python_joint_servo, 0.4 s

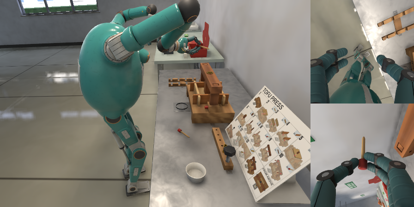R joints 121 49 -116 139 9 -90 -39, 487 -62 1119, 97 19 -14, -18 16 -97, 10, tips 0 -15 145, 12 11 146, -12 14 147. L joints 55 96 -26 129 -71 99 8, 310 330 1067, 0 0 -100, 71 -70 0, 56, tips 0 37 146, 12 -36 147, -12 -36 146. Torso joints 484. Base. Camera -41 -1134 1418, 19 84 -51, 97 -25 -5
right.servo_j([2.112, 0.854, -2.021, 2.435, 0.153, -1.565, -0.684])
right.gripper.move(0.010)
right.move_thumb(0.000, -0.015, 0.145)
right.move_index(0.012, 0.011, 0.146)
right.move_middle(-0.012, 0.014, 0.147)
left.servo_j([0.967, 1.669, -0.452, 2.248, -1.237, 1.727, 0.145])
left.gripper.move(0.056)
left.move_thumb(0.000, 0.037, 0.146)
left.move_index(0.012, -0.036, 0.147)
left.move_middle(-0.012, -0.036, 0.146)
torso.move(0.484)
base.move(0.000, 0.000, 0.000)

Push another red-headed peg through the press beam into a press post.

right.servo_j([1.928, 0.560, -2.167, 2.324, -0.133, -1.778, -0.666])
right.gripper.move(0.000)
right.move_thumb(0.000, -0.011, 0.144)
right.move_index(0.012, 0.010, 0.145)
right.move_middle(-0.012, 0.010, 0.146)
left.servo_j([0.968, 1.674, -0.448, 2.250, -1.234, 1.725, 0.145])
left.move_thumb(0.000, 0.038, 0.146)
